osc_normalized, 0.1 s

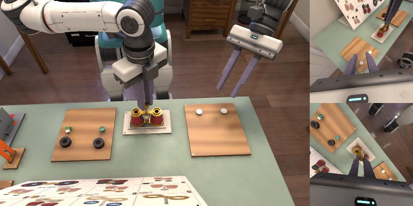R 500 26 101, 0 0 -100, -58 82 0, 16. L 496 265 117, 41 -46 -79, -74 -67 0, 34. Base. Camera 890 24 559, -64 5 -76, 11 99 -3

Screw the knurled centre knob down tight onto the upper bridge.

[0.000, 0.002, -0.020, 0.000, 0.000, 0.000, 1.00, 0.000, 0.000, 0.000, 0.000, 0.000, 0.000, 0.46, 0.000, 0.000, 0.000]
